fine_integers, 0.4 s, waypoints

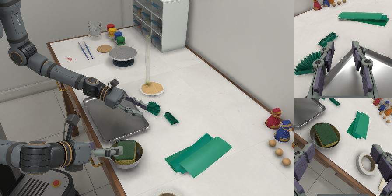R 622 -128 186, 38 77 -51, 91 -21 36, 106. L 604 208 61, 97 -5 -24, -8 -99 -10, 36. Camera 919 -650 825, -25 75 -61, 95 32 0
62222,-12806,18648,-17749,-17276,-13275,10593,60446,20809,6112,-24387,1980,-19194,3637

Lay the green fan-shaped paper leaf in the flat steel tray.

62199,-12812,18661,-17752,-17280,-13274,10597,57216,25474,5706,-25450,-3685,-14343,2137
